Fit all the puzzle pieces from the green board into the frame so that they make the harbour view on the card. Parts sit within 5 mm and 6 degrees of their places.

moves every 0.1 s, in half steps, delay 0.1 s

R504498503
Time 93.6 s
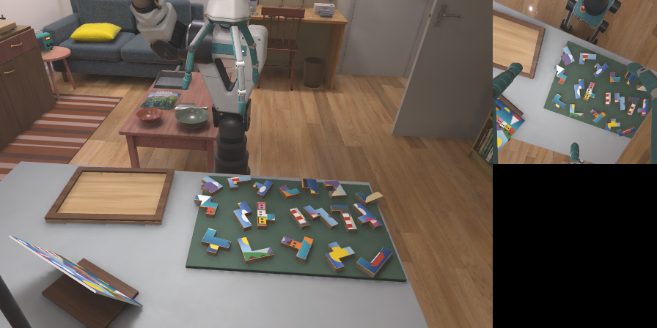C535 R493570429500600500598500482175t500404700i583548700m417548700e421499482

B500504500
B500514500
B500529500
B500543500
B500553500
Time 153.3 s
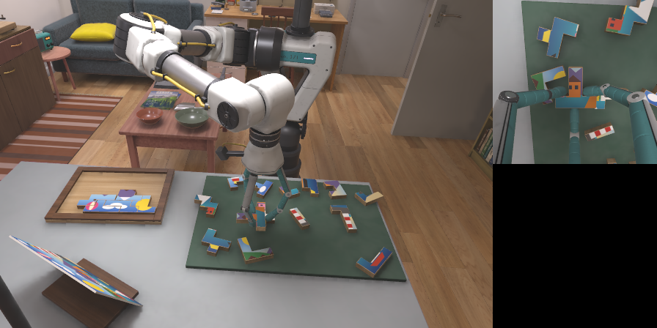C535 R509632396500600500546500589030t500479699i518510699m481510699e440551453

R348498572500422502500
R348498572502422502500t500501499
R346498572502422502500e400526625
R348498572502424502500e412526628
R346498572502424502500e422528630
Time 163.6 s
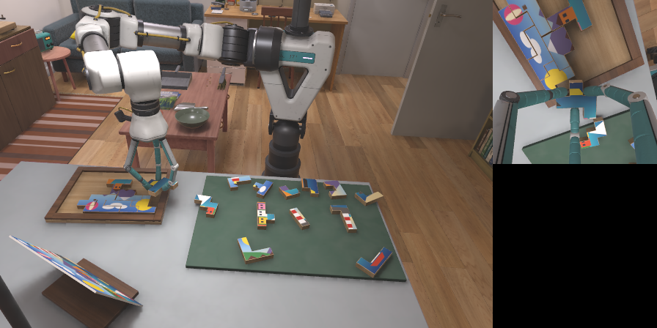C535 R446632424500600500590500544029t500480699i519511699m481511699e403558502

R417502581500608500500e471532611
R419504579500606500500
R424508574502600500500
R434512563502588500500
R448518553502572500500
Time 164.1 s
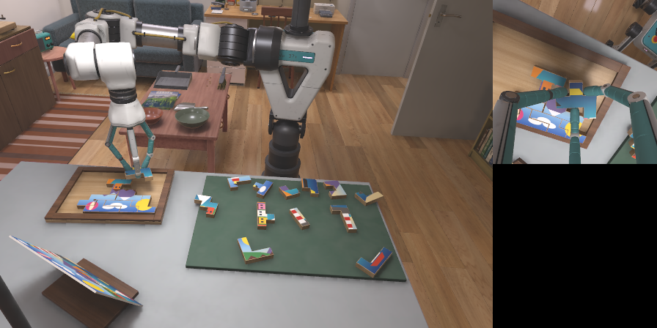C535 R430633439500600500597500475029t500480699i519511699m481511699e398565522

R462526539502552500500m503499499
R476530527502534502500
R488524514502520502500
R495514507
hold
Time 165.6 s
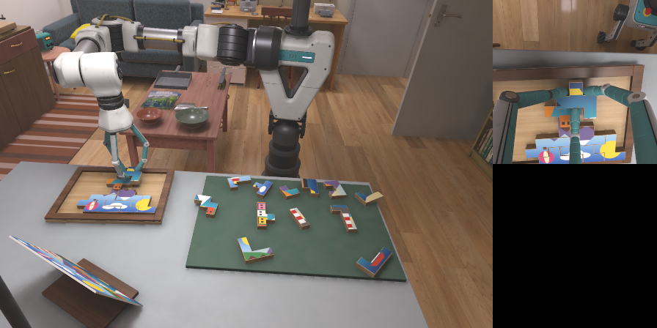C535 R424641444505600501586496449029t500480699i519511699m481511699e398570530

R502500502493500509500
R505498505487500516500
R509500505487500520500
R509500505487500518500m501498500
Ri499500500m501500500
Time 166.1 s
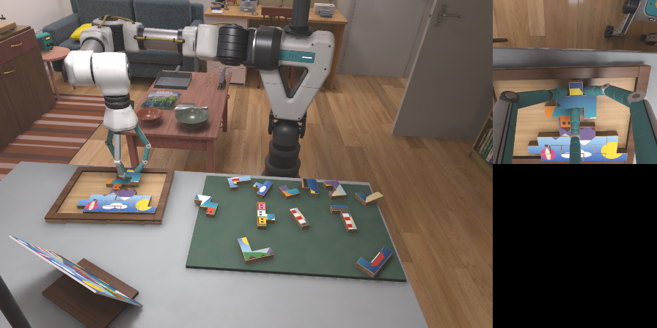C535 R424641444496600494586501449029t500480699i519511699m482511699e398571532

Rt500499500i501500500m500501500
Rt500498500i502501500m499501500
Rt500497500m498501500
hold
hold
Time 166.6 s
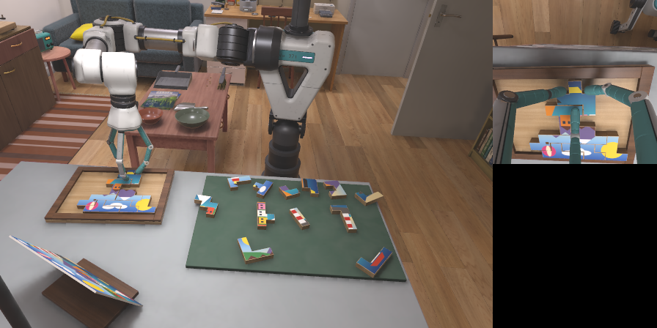C535 R424641444493599492586502449034t500477699i521512699m480512699e398571533

R500498502
R498498502
Rm499501500
R498498502
hold
hold
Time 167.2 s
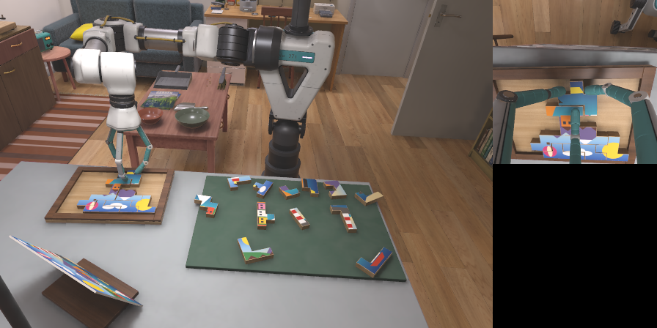C535 R423641444493599492586502449035t500477699i521512699m479513699e398572534

hold
R502484502t500498500i502501500m497501500
R504472501t500490500i507505500m491505500
R516460500502494500500t500489500i509506500m490505500
R533460499504486499500m494503500
R559466497509472497500t500497500
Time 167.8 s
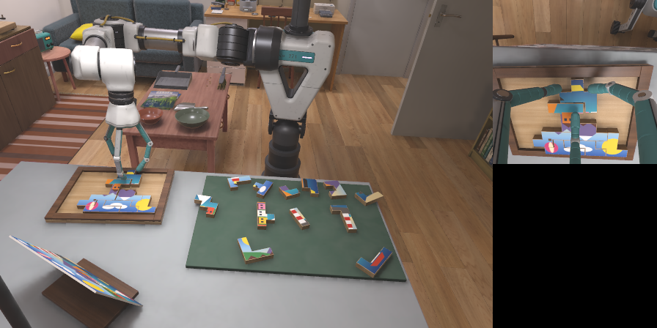C535 R424638444493599492587502450055t500467699i529517699m470518699e398570532

R586474495509460495500e503472454
R620482494509444495500e506464434
R647488494509430495500e510456417
R663492494509422495500e515454401
R669494493509418495500e523450388
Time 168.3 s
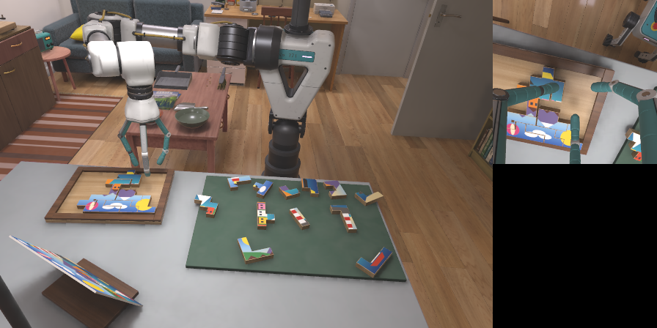C535 R444634443498600497598502482058t500465699i531518699m470518699e399563518

R671496495507418497500e532452379
R673498496505418497500e544454371
R673498496502418498500e554454367
R673498496500416498500
R675498496500416498500
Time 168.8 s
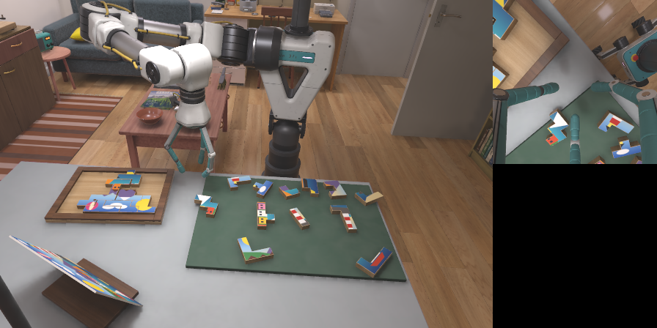C535 R478633442499600500593501537058t500465699i531518699m470518699e409552490

R675500496500416498500
R675500496500418498500e608476362
R673500496500418498500e614480372
R673500496498418498500e625488379
R670502497498418498500e636496389
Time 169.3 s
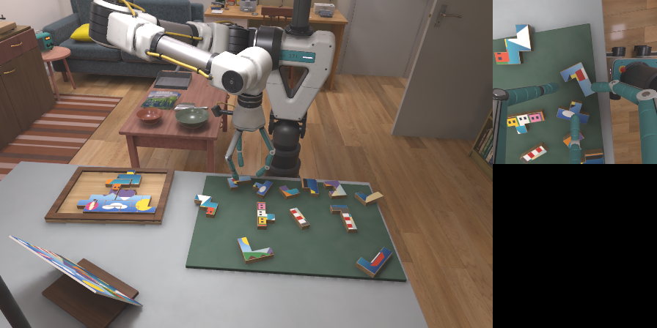C535 R509633440499600500562500578058t500465699i531518699m470518699e426547466

R668504497500420498500e634502399
R658506497500424498500e632508413
R638510498500434498500e617514433
R615514499500446498500e599518448
R583520500498460498500
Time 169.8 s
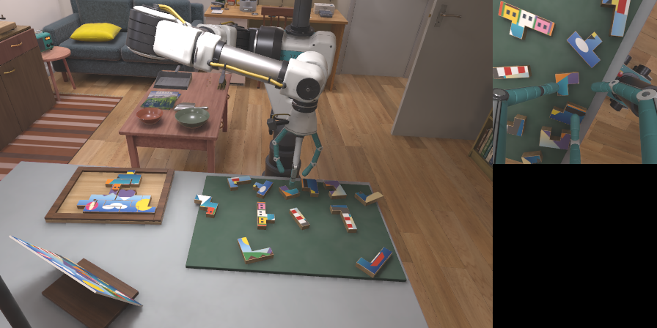C535 R543635439499600501509500600058t500465699i531518699m470518699e458547444

R555526500498474498500
R530520500
hold
R508504501500498500500
hold
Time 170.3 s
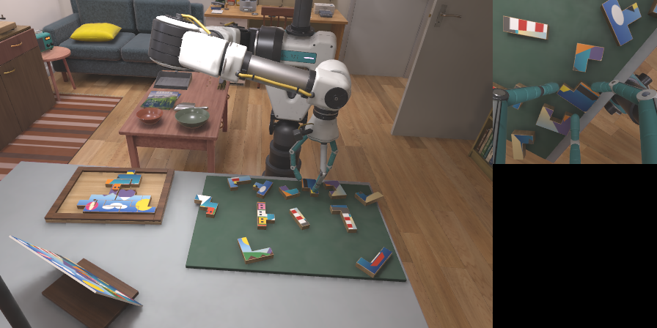C535 R552639438500600500494500600058t500465699i531518699m470518699e465549441

hold
hold
R502510502
R502522502
R502528502
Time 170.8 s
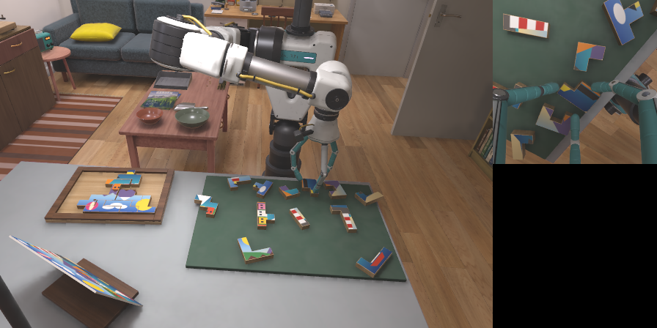C535 R552640439500600500494500600058t500465699i531518699m470518699e465550440

R502526500
R502516500
hold
hold
Rt500502500i498499500m501499500
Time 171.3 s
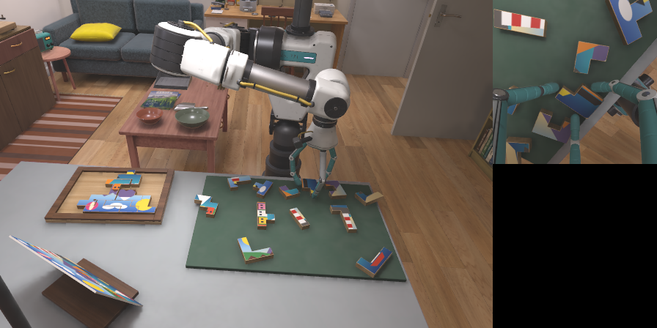C535 R552644438500600500494500600058t500465699i531518699m470518699e466552440

Rt500504500i496498500m503498500
Ri496498500
Rt500504500i497498500m503498500
Rt500501500
hold
Rt500501500i497498500m503499500
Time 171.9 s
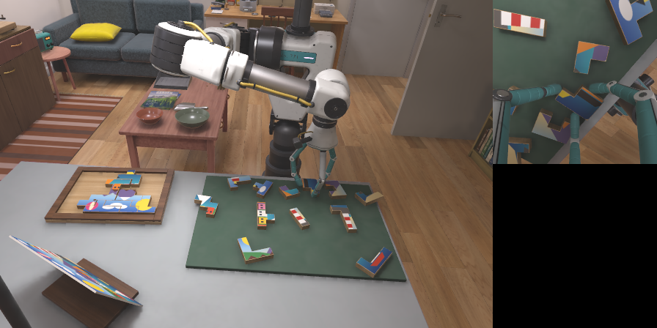C535 R552644438500600500494500600049t500469699i527516699m473516699e466552440

hold
Rm502499500
Ri497499499
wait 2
R502484502
R500466502
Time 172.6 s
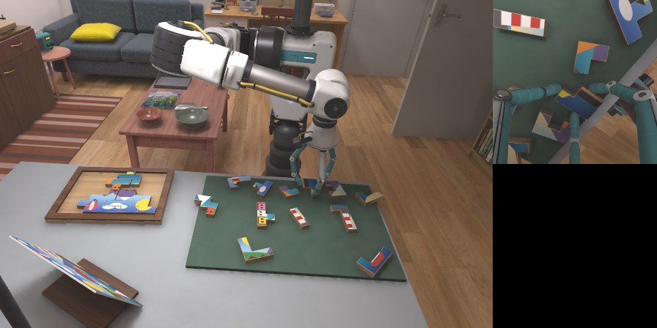C535 R552644438500600500494500600049t500469699i527515699m472515699e465552440

R490448502500496500500
R473438502500490500500
R447446504500482500500
R420458506500472500500
R388472507500462500500i498499500
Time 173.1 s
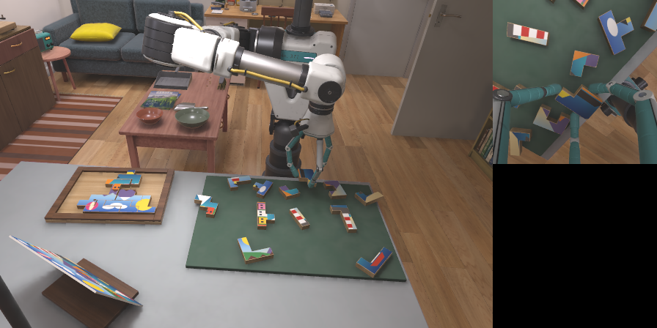C535 R547635439500600500488500599049t500469699i527515699m472515699e461548442

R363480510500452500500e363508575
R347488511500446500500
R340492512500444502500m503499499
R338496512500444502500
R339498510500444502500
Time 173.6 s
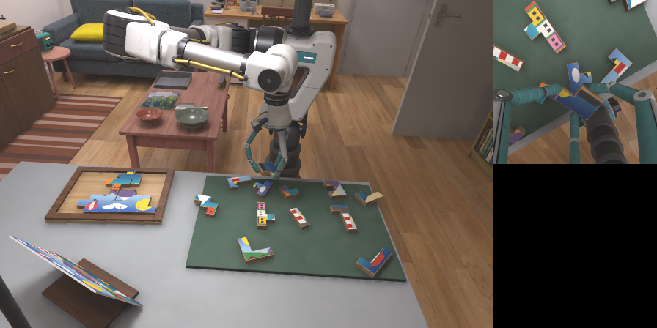C535 R515631440501600500453501588049t500469699i527516700m473515699e429552462

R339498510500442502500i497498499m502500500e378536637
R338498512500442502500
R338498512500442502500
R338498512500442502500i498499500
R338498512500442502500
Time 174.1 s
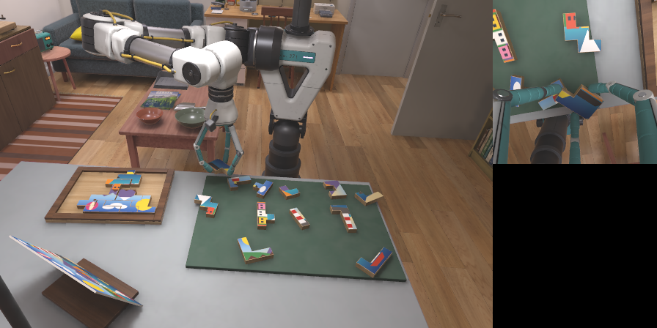C535 R482631442501600500422501563049t500469699i527515699m473516699e407560490

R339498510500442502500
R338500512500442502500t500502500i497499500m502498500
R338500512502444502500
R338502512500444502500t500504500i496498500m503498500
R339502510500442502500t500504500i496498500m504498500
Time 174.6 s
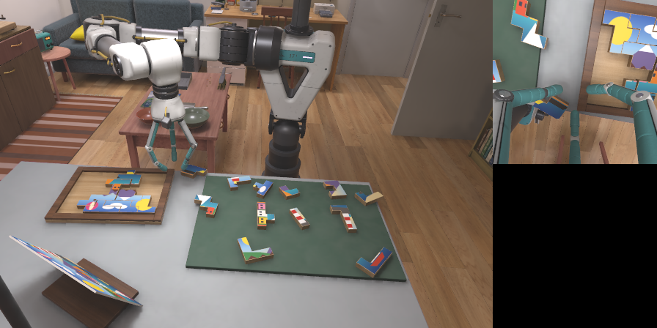C535 R450632444501600500404501529041t500473699i523513699m476514699e399568516

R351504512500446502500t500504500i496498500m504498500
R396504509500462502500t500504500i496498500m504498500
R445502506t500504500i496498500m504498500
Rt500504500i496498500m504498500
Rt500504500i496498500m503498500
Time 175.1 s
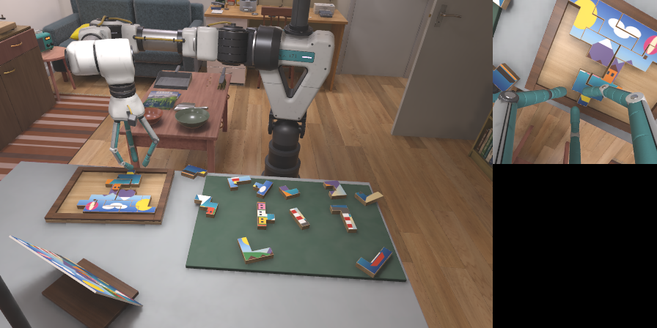C535 R430633445501600500400501505026t500480699i516509699m483510699e398571527

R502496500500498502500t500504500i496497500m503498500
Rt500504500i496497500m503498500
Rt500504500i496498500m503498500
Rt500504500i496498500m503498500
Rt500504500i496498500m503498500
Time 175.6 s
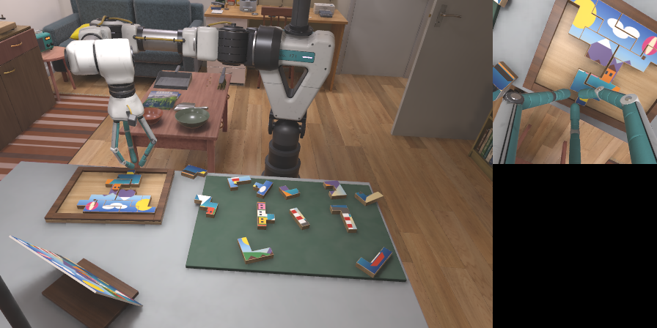C535 R430633445500600500400500505013t500487699i510506699m488507699e398571527

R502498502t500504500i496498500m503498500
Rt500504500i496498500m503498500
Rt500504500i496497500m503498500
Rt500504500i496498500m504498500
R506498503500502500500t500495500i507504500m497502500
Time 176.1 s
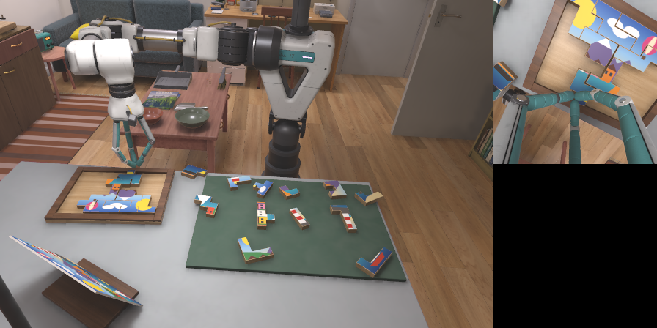C535 R430633445500600500400500505001t500493699i504503700m493504699e398571527

R512498504500510500500t500488500i512507499m491505500
R523500508500524500500t500484500i516509500m487508500
R540500514500542500500t500484500i515508500m485508500
R558500521500562500500t500484500i515508500m485508500
R577500528500582500500t500487500i512506500m488507500
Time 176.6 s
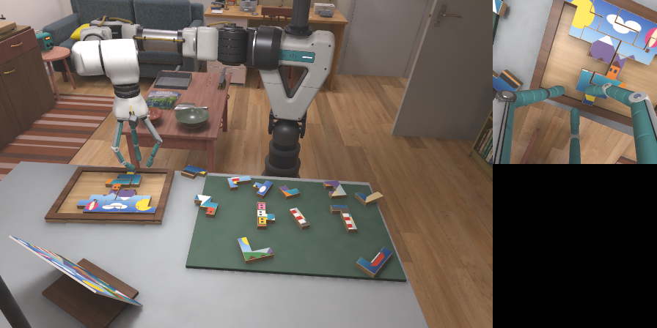C535 R434633447500600500403500524047t500469699i526515699m474515699e398571527

R590500532500598500500i507504500
R598502535500608500500
R600502535500612500500
R600504535500612500500e503492468
R594506532500604500500e503490466
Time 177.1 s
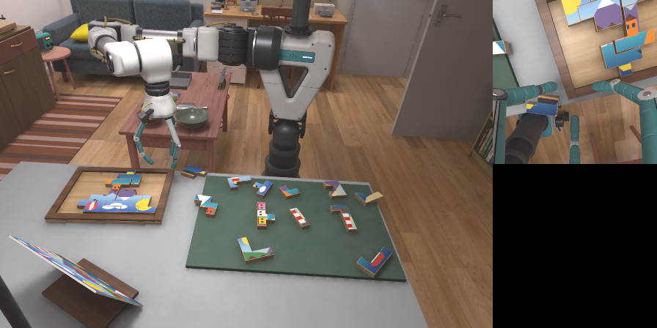C535 R451634452500600500435500576062t500462699i533519699m467519699e398570523

R581510528500590500500e502490470
R563514524500574500500
R546520519500554498500
R530524513500534498500
R519518509500518498500
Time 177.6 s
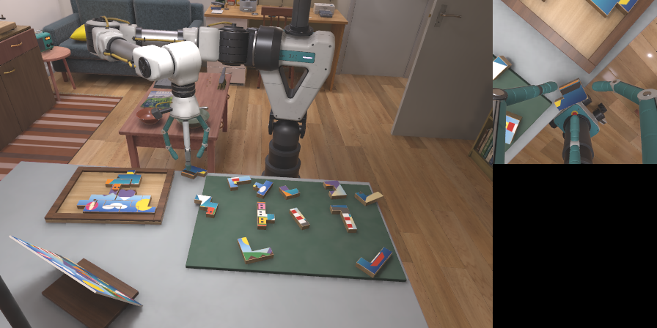C535 R465637457500600500486500599062t500462699i533519699m467519699e399569516

hold
R506502501500504500500
hold
hold
hold
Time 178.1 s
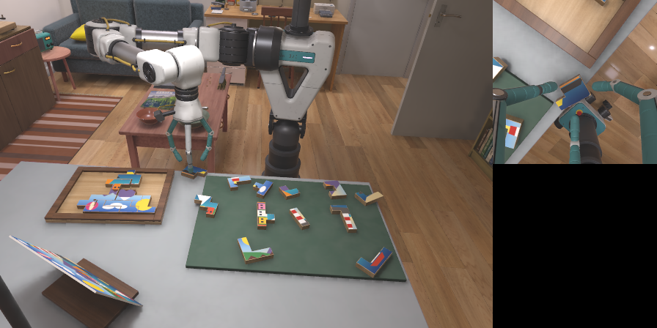C535 R466639457500600500490500599062t500462699i533519699m467519699e399569515

R502504500
R502510500
R502526500
R502538500
R502536500
R504528503
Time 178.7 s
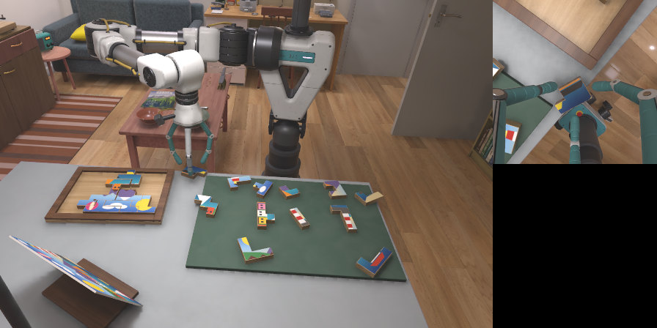C535 R466643457500600500490500599062t500462699i533519699m467519699e399571515

hold
R504506503
hold
Rt500502500i498499500m502499500
Rt500508500i493496500m507496500
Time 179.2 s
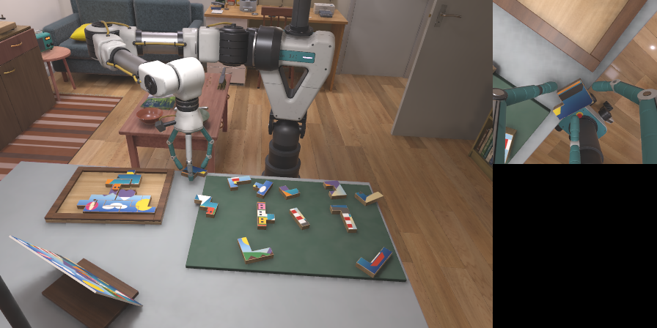C535 R466646457500600500490500599062t500462699i532519699m467519699e399571515

Rt500512500i490494500m510494500
Rt500502500i497498500m503498500
Rt500500499i499499499m502498499
Ri499500499
Rt500504500i497499500m503498500
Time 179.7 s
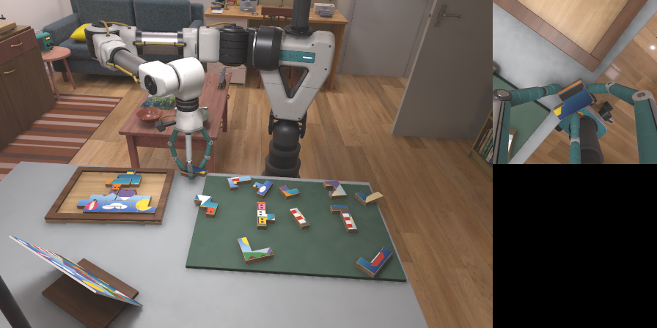C535 R466646457500600500490500599048t500468699i526514699m473516699e399571515

Rm502498500
Rt500503500
Rm503497499
Ri499498499
hold
hold
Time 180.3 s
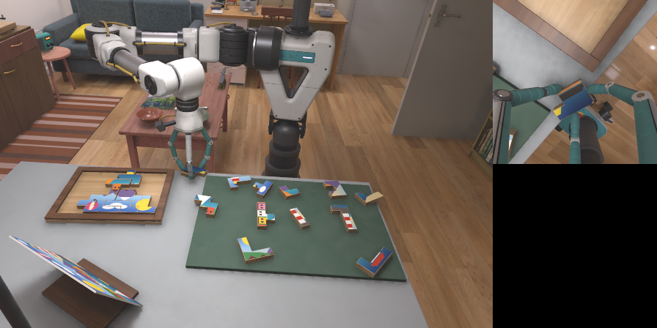C535 R466646457500600500490500599047t500470700i525514699m473516699e399571515

R502486498
R503474496
R500458486500498500500
R498448475500496500500
R488448458500492500500
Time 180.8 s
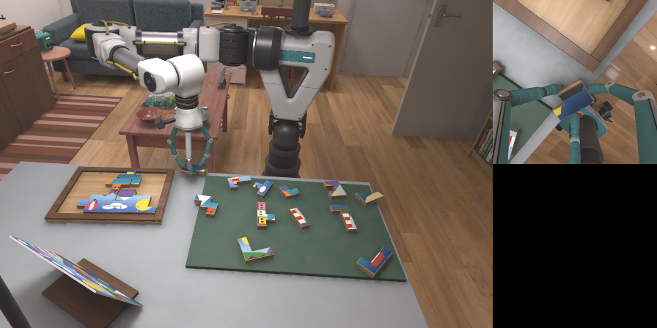C535 R465642456500600500489500599047t500469700i525514699m474516699e399570514

R476452444500486500500
R449464434500482500500
R422472430500478500500e499496508
R392482441500476502500e496498530
R369488456500472502500
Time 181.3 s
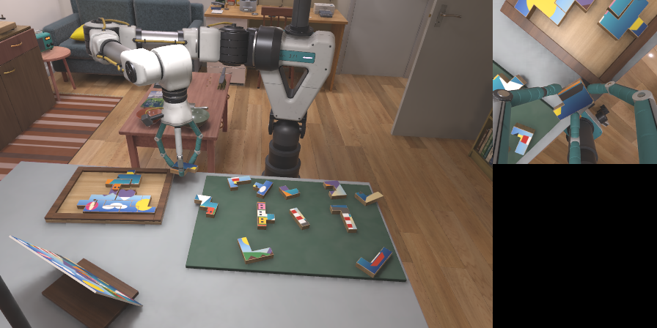C535 R459635445500600500480500598047t500469700i525514699m474516699e399569511

R356494476498472502500
R352498492498470502500
R355504509500472502500
R364506520500472502500
R382512529500476502500
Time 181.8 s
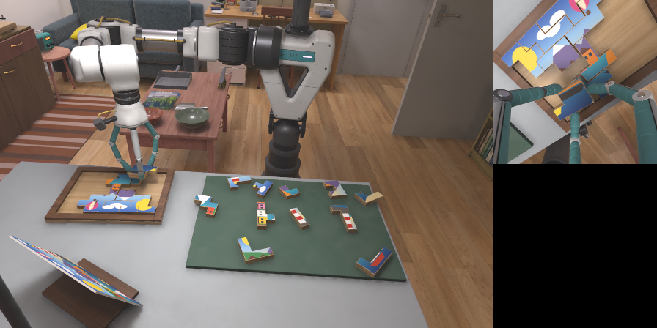C535 R431634440500600500462500593047t500469700i525514699m474516699e398570522

R402514530500480502500
R429514526500484502500
R453514519
R476510513500494502500
hold
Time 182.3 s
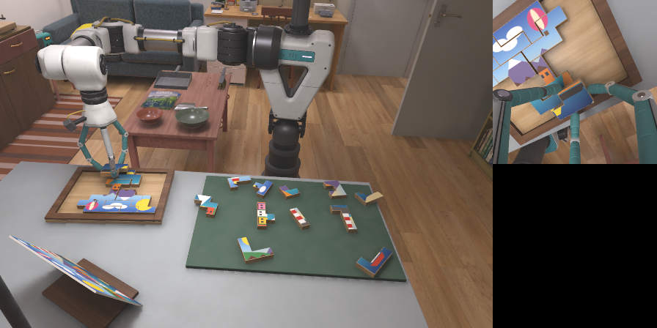C535 R411638445500600500450500586047t500469700i525514699m474516699e398573533

hold
hold
hold
R504500503
R504504503500502500500
R503510505
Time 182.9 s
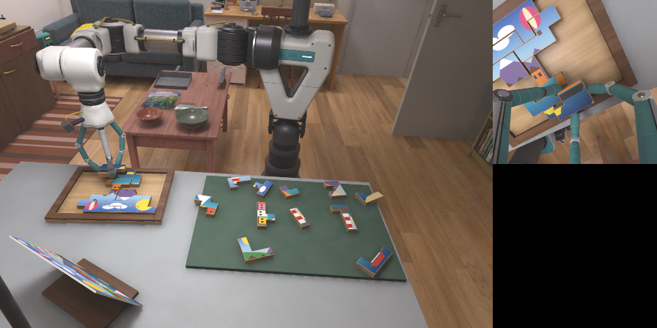C535 R410639445499600500449500586047t500469700i525514699m474516699e398573533

R504510503
R506508501
R508502499498502500500
R506502503495502495500
R501502504489500490500
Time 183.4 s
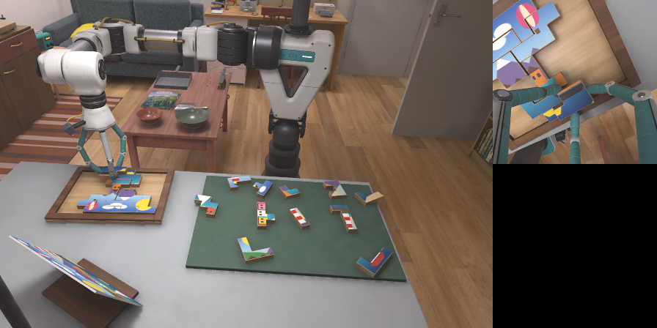C535 R411641445500600500450500587047t500469700i525514699m474516699e398573533

R497502508488500486500
R497502506488500488500t500502500i499499500m501498500
R499500504491500491500t500501500m500499500
Rt500499500i501500500m499500500
Ri501501500m499501500
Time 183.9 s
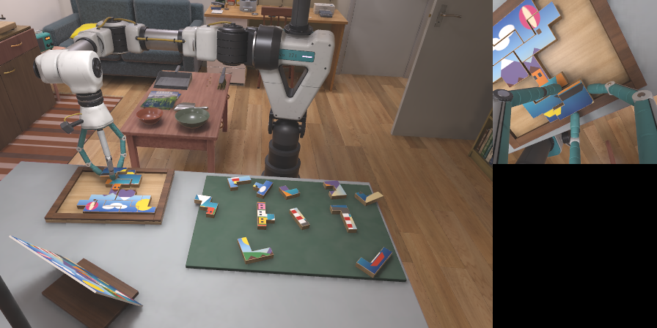C535 R411642446507600493451509586048t500469700i525514699m473516700e398574539

Rt500498500i502501500m499501500
Rt500497500i503502500m498501500
Ri503502500
hold
hold
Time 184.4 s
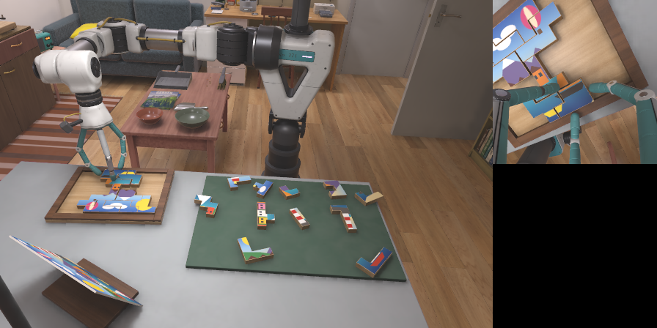C535 R411642446508599492451510586055t500466700i529516699m471517700e398574540

R508498501i501501500
R512498502
R514498502
hold
hold
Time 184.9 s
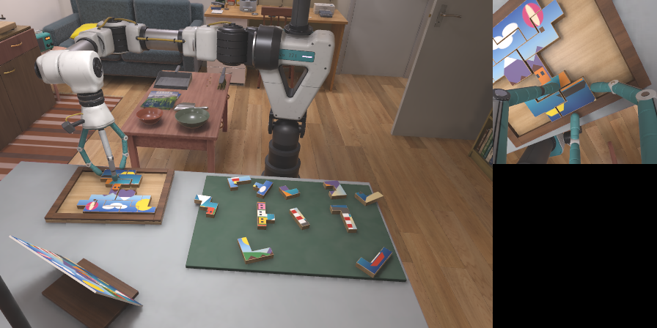C535 R412642446508599492451510586056t500465700i530517699m471517700e398574540

hold
hold
R502482502t500505500i496498500m504497500
R504468501
R516458500502502502500t500505500i496498500m504497500
R533458497503506505500t500504500i496498500m503498500
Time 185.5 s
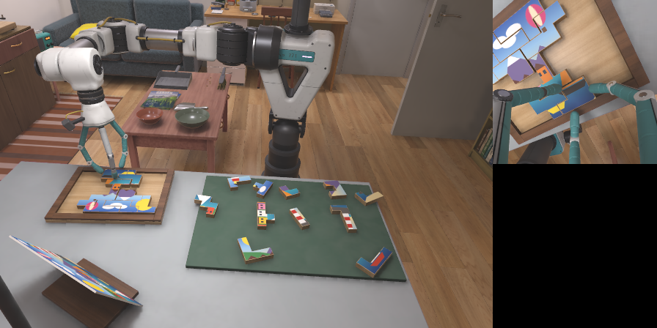C535 R412639446508599492451510586047t500470700i527515699m474515700e398574540

R561466495507510505500t500503499m503498499
R588474491507514507500t500503499m503498499
R621482488509520507500t500501500m501500500
R645488487509524507500t500499501e498482417
R664492484507528505500m499501501e503476399
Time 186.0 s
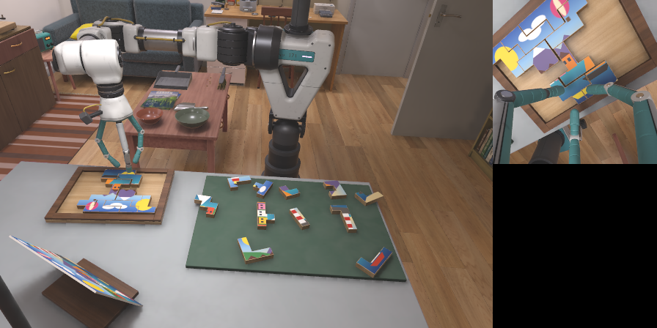C535 R430634444502600497460504591040t500474699i523514699m477513699e398572529

R670494485507528505500
R672496487506528503500
R670496487504528503500
R672496487502530500500e531474373
R672496487500530498500e544476367
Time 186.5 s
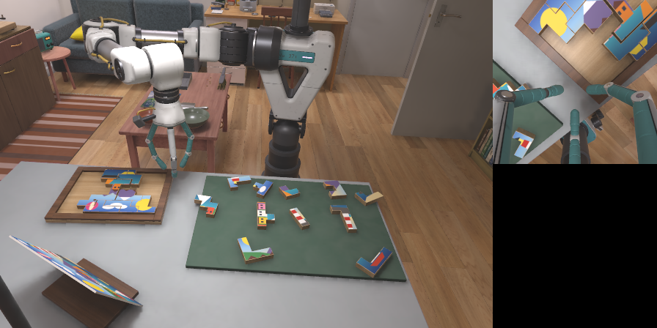C535 R459633441499600500476500597041t500473700i523514699m477513700e400567509

R672498487500530498500e555472365
R671498489500530498500
R670498487500530498500
R670498487500528500500
R670498487498528500500e605478368
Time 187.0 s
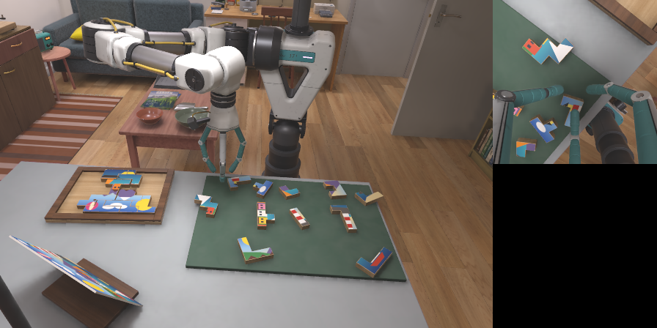C535 R493633438499600501496499600041t500473700i523514699m477513700e412561479

R672498487498528500500e618478374
R672498487498530498500e626478385
R672498487500530498500e635482395
R670500487500530498500
R670500487500528498500
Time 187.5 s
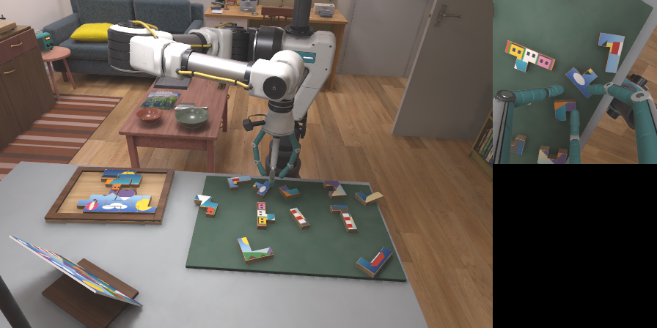C535 R527633434499600500516500599041t500473700i523514699m477513700e438556453

R672500487498528498500
R672500487498528500500
R672500487498528500500
R670502489498528500500
R664504488498528498500
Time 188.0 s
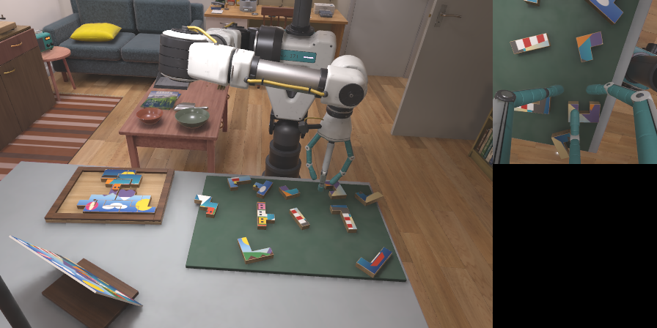C535 R564634431499600500537500593041t500473700i523514699m477513700e476554436

R655506489498526498500
R635510490498524498500
R612514493498520498500
R581520496498514498500
R555526498
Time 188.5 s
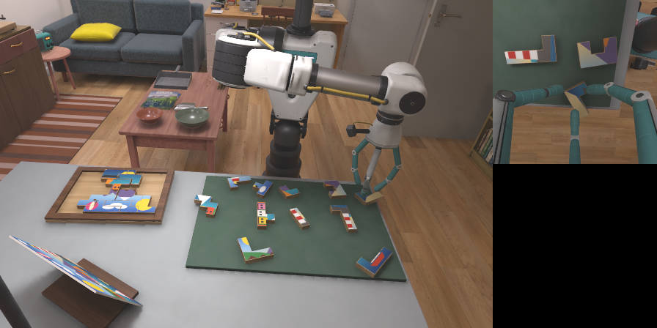C535 R589636429500600500551500586041t500473700i523514699m477513700e501556435

R531520499500504500500
R514512500500502500500
hold
hold
hold
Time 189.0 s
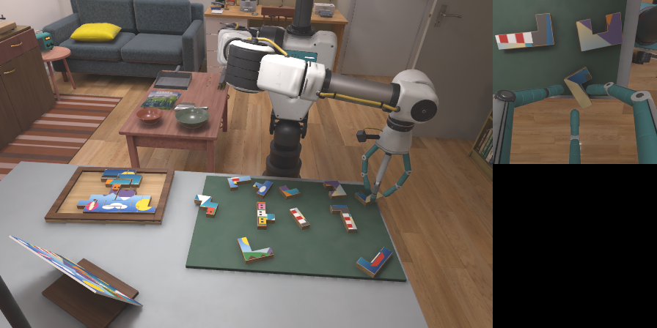C535 R593639429500600500552500585041t500473700i523514699m477513700e505558435

hold
hold
R500498502
R498498502
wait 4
R500512502
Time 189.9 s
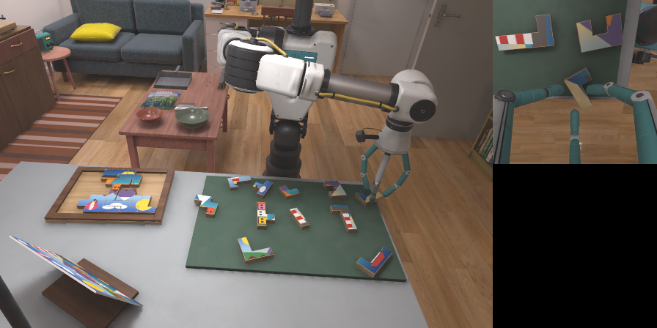C535 R593639428500600500552500585041t500473700i523514699m477513700e504558435

R500524502
R500530502
R502526500
hold
R502508502
